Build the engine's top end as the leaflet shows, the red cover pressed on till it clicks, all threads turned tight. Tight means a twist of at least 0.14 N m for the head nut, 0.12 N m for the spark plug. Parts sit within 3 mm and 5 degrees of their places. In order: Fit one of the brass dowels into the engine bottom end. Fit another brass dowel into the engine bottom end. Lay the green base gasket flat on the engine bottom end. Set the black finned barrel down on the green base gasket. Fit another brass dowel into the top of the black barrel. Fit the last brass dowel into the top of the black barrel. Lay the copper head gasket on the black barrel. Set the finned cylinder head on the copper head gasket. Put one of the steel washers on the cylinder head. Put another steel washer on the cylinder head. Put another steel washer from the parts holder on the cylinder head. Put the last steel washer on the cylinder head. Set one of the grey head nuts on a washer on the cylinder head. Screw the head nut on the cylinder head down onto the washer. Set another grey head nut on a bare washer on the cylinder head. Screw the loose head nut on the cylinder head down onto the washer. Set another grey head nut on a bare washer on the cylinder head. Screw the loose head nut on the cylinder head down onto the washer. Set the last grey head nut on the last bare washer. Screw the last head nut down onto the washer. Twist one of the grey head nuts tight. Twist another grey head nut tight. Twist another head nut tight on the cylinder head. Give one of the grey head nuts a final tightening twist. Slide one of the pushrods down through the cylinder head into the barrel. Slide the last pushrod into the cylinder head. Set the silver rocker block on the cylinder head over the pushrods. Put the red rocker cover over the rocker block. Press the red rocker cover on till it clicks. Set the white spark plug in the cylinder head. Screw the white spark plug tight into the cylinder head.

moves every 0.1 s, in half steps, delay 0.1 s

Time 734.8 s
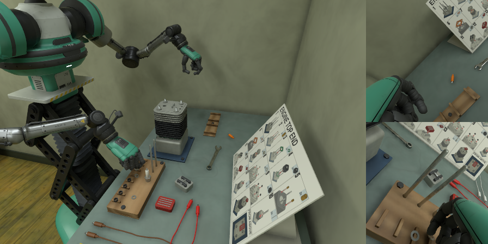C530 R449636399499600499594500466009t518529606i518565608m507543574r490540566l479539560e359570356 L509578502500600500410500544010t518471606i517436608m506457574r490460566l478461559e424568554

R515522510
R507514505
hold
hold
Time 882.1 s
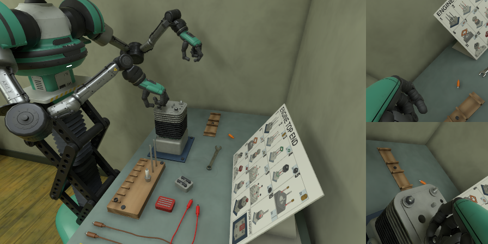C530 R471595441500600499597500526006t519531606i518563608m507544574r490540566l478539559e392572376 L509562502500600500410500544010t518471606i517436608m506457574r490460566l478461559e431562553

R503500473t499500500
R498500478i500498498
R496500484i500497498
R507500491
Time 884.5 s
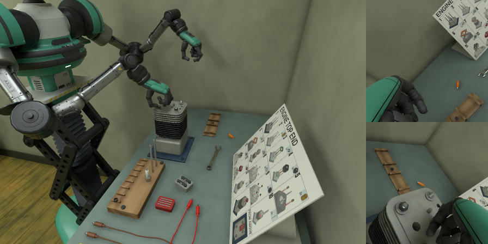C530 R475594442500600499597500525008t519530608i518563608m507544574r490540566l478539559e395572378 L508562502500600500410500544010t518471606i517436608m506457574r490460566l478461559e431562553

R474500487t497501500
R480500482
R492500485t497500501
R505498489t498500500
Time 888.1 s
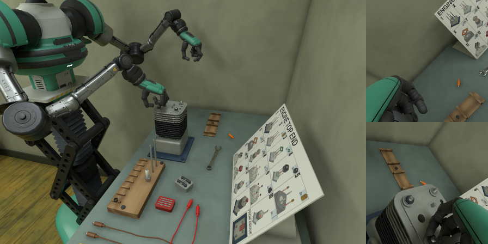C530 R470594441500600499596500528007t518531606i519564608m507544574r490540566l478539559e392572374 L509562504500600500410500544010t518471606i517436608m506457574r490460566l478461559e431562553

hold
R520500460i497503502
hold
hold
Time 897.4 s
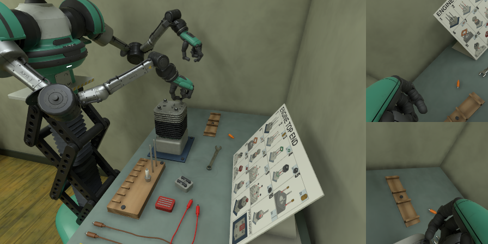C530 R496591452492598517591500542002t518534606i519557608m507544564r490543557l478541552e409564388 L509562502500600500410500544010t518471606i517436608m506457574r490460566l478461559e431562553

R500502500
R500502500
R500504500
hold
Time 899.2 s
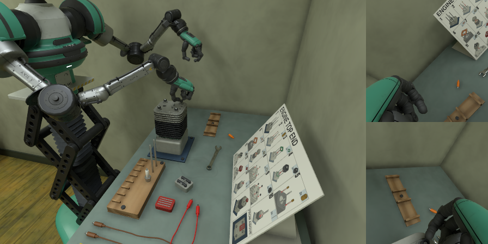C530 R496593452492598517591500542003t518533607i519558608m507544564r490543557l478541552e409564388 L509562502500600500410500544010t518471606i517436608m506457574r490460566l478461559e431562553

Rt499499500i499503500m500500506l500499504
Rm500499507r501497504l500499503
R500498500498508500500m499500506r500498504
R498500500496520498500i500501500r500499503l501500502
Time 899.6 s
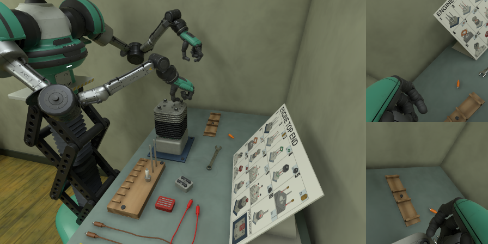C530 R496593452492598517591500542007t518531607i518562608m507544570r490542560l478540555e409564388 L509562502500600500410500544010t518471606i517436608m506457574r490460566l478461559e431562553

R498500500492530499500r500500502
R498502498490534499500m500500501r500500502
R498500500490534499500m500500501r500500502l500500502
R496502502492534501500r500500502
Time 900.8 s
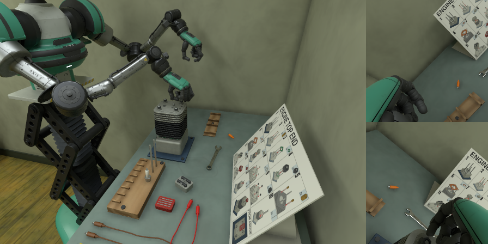C530 R495594451500600501597500474007t517531607i518563608m506543574r490540566l478539559e411565400 L509562502500600500410500544010t518471606i517436608m506457574r490460566l478461559e431562553

R504500516e513482509
R504500520e513482505
R497498512e512484497
R483500506e506490483
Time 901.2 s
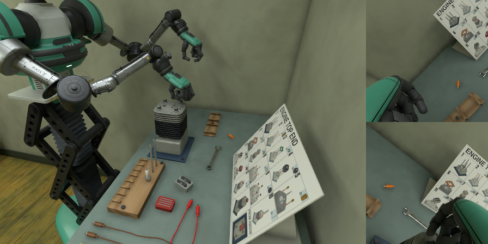C530 R496594454500600499595500469007t517531607i518563608m506543574r490540566l478539559e414562402 L509562502500600500410500544010t518471606i517436608m506457574r490460566l478461559e431562553

R479498496e501494476
R489498491e500496482
R499500488
R500500482
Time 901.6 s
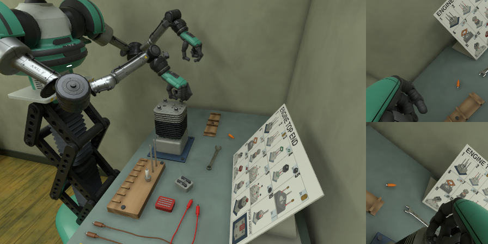C530 R493594455500600499595500469007t517531607i518564608m506543574r490540566l478539559e415560399 L509562502500600500410500544010t518471606i517436608m506457574r490460566l478461559e431562553

R495500476i499499500
R491500473
R487502473
R486500485i500496498
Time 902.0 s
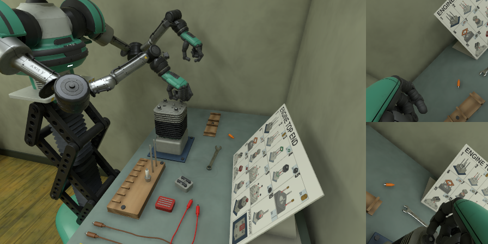C530 R494594452500600499595500469008t517531607i517566609m506543574r490540566l478539559e414561396 L509563503500600500410500544010t518471606i517436608m506457574r490460566l478461559e431562553

R495498489i500495498
R509498489i500496498
R523500489i500499500
R531500493
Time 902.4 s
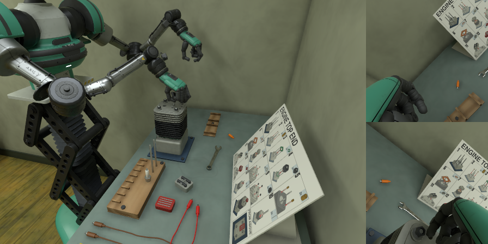C530 R492594448500600499595500469007t517531607i518562607m506543574r490540566l478539559e413561394 L509562502500600500410500544010t518471606i517436608m506457574r490460566l478461559e431562553

R524500499i500501501
R509498507
R499500512
R500500518
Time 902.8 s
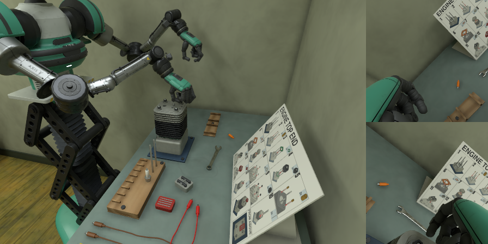C530 R497594448500600499595500469007t516530607i518562608m506543574r490540566l478539559e414560396 L509562502500600500410500544010t518471606i517436608m506457574r490460566l478461559e431562553

R502500522t503501499
R507500523
R511500523t506502499
R516500514e513484511
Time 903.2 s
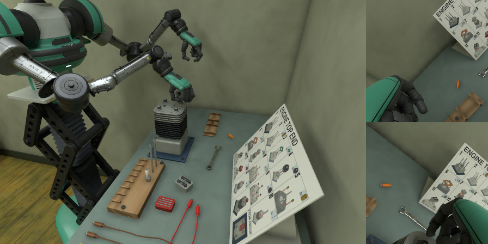C530 R497594451500600499595500470008t516530607i518562608m506543574r490540566l478539559e415559398 L508562502500600500410500544010t518471606i517436608m506457574r490460566l478461559e431562553

R509502511t503503498e514480500
R491502511t500501500e508486495
R475498511t499500500
R468496505t498499501
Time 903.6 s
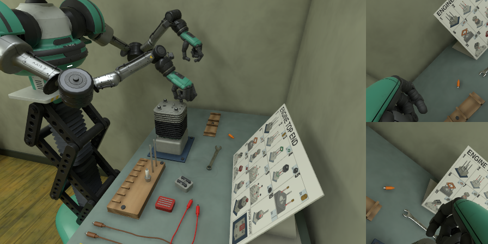C530 R498594454500600499595500469005t520532606i518562608m506543574r490540566l478539559e417557399 L509563502500600500410500544010t518471606i517436608m506457574r490460566l478461559e431562553

R474500499t498499500
R489500493
R498502486
R500502480
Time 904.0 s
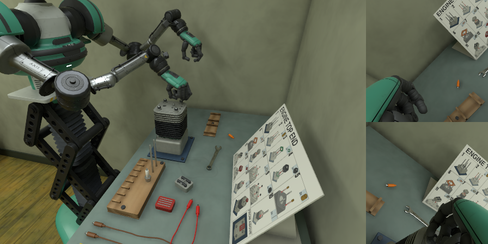C530 R493594455500600499595499469007t518531606i518563608m506543574r490540566l478539559e416558397 L509562502500600500410500544010t518471606i517436608m506457574r490460566l478461559e431562553

R495502476i499500500
R493502473
R489502471
R485504471
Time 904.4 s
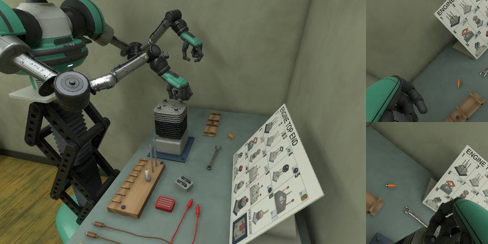C530 R494593454500600499596499471008t517531606i518565608m506543574r490540566l478539559e415558396 L509563503500600500410500544010t518471606i517436608m506457574r490460566l478461559e431562553

R490500483i500496499
R508500485i500496498
R517498490i500498499
R511500495
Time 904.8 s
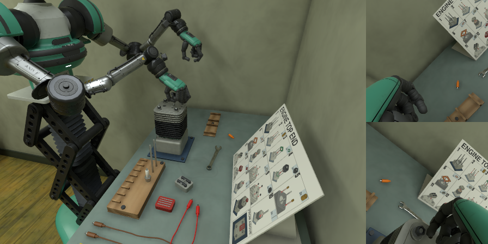C530 R492594448500600499595500469007t517531606i518563608m506543574r490540566l478539559e414559392 L508562502500600500410500544010t518471606i517436608m506457574r490460566l478461559e431562553

Ri500500501
R500500498
hold
R506498501
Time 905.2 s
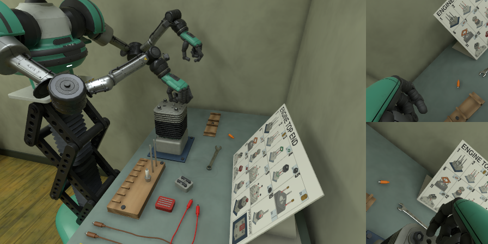C530 R494594448500600499595500469007t517531606i518563608m506543574r490540566l478539559e414559392 L509562502500600500410500544010t518471606i517436608m506457574r490460566l478461559e431562553

R520500502
R523500504
R509500507
R499500512
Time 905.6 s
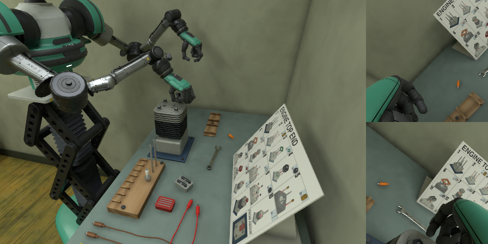C530 R497594448500600499595500469007t516531606i518563608m506543574r490540566l478539559e415557394 L509562502500600500410500544010t518471606i517436608m506457574r490460566l478461559e431562553

R500500518t502501500
R503500524t504500500
R507500525
R509500527t508500500
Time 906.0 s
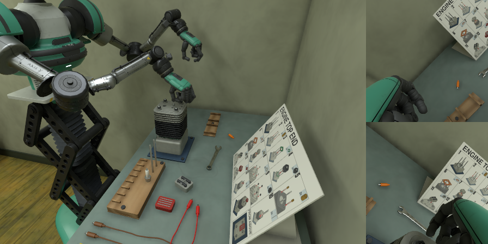C530 R497594449500600499595500469006t512531606i518563608m506543574r490540566l478539559e416557396 L509562502500600500410500544010t518471606i517436608m506457574r490460566l478461559e431562553

R513500527t510500500
R509502531t513500500
R496502537t515501500
R484502538t516501499
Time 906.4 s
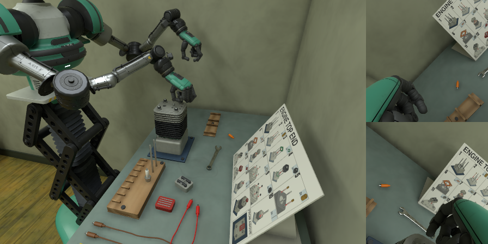C530 R498594450500600499595500469007t508531607i518563608m506543574r490540566l478539559e417557398 L508562501500600501410500544010t518471606i517436608m506457574r490460566l478461559e431562553

R475502533t518501499e498504500
R479502506t502501499e497502488
R489500489t495500500
R496500480t493500500
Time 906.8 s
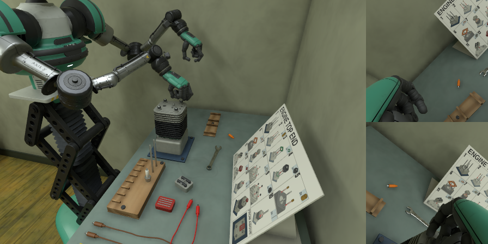C530 R494594456500600499595500470006t525531606i518563608m506543574r490540566l478539559e416558398 L509563504500600500410500544010t518471606i517436608m506457574r490460566l478461559e431562553

R498498480
R498500480i500500499
R495500474i499499499
R487500475i499498498
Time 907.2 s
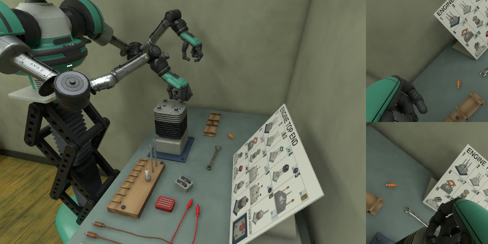C530 R494594454500600499595500470007t518532606i518564609m506543574r490540566l478539559e416558396 L509563503500600500410500544010t518471606i517436608m506457574r490460566l478461559e431562553

R484500482i499497498
R493498487i500496498
R509500487
R523500489i500498500
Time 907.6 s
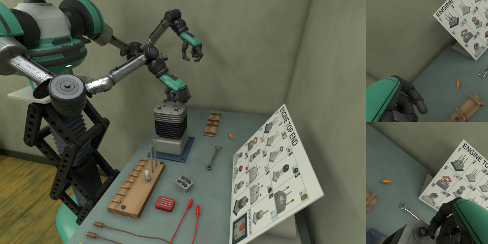C530 R492594449500600499595500469007t518531606i518563607m506543574r490540566l478539559e414559393 L509562502500600500410500544010t518471606i517436608m506457574r490460566l478461559e431562553

R531500493i500500501
R524498499
R509500505
R500500514
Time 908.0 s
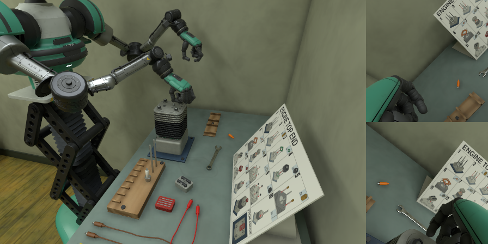C530 R497594448499600499595500469007t517531606i518562608m506543574r490540566l478539559e415557394 L509562502500600500410500544010t518471606i517436608m506457574r490460566l478461559e431562553

R498500522
R503498526
R507498525t505500501
R509498527
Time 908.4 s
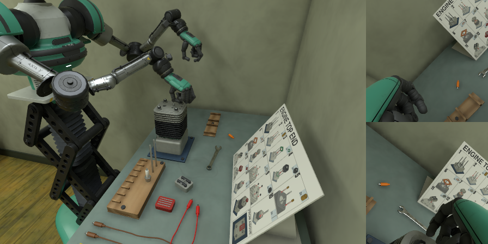C530 R497594449500600499595500469006t512532606i518563608m506543574r490540566l478539559e416557396 L509562502500600500410500544010t518471606i517436608m506457574r490460566l478461559e431562553

R513500527t510500500
R507502529t513500500
R496502535t515501499
R484502536t516502498
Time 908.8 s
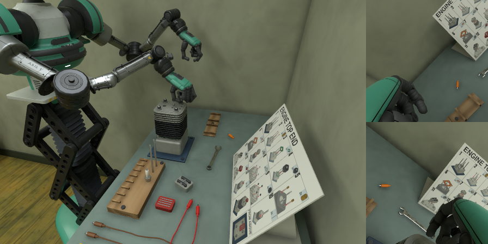C530 R497594451500600499595500469008t509530608i518563608m506543574r490540566l478539559e417557398 L508562501500600501410500544010t518471606i517436608m506457574r490460566l478461559e431562553

R478502523t513503497
R478502500t499501500
R487498489t494500501
R494498483
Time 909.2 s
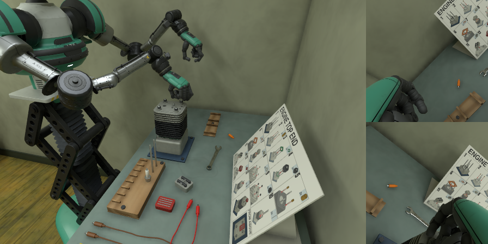C530 R494595456500600499595500470006t525532606i518563608m506543574r490540566l478539559e416558398 L509563503500600500410500544010t518471606i517436608m506457574r490460566l478461559e431562553

R498498482
R498500478e500498480
R493502475i499499499
R487502475
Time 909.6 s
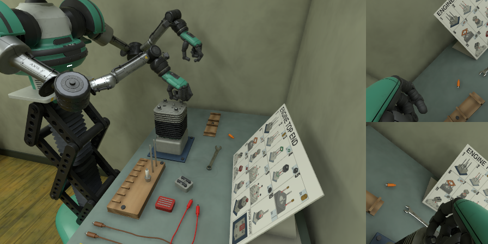C530 R494594454500600499595500470007t518532607i518565609m506543574r490540566l478539559e415558396 L509563503500600500410500544010t518471606i517436608m506457574r490460566l478461559e431562553

R484500484i500497498
R493498489i500496498
R509500489
R517500490i500499500
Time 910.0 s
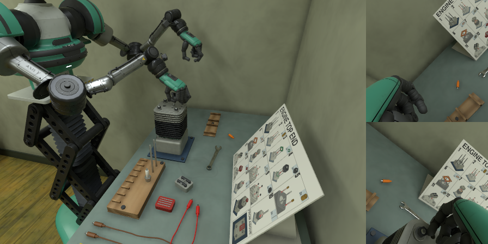C530 R492594449500600499595500469006t518531607i518563607m506543574r490540566l478539559e414559393 L509562502500600500410500544010t518471606i517436608m506457574r490460566l478461559e431562553

R513500493
hold
hold
hold
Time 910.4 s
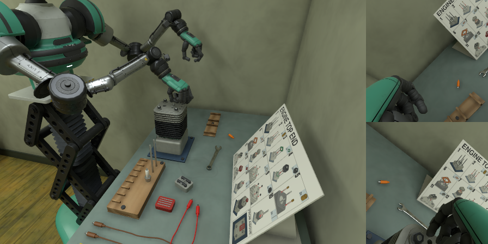C530 R495595448500600499595500469006t518532607i518562607m506543574r490540566l478539559e415558393 L509563502500600500410500544010t518471606i517436608m506457574r490460566l478461559e431562553

hold
R510500501
R522500502
R517498504
